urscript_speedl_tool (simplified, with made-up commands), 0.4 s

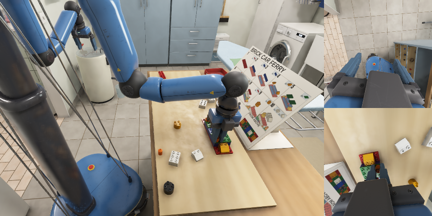R 213 470 437, 0 100 0, -100 0 -10, 14. L -461 372 1094, 6 98 20, 98 -2 -18, 94. Base. Camera 531, 1 61 79, 100 -2 0

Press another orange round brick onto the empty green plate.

right: speedl(in_tool([0.000, 0.000, 0.000, 0.00, 0.00, 0.00]), a=5)
right: rq_move(176)
left: speedl(in_tool([0.000, 0.000, 0.000, 0.00, 0.00, 0.00]), a=5)
left: rq_move(0)
set_base([0.000, 0.000, 0.000])
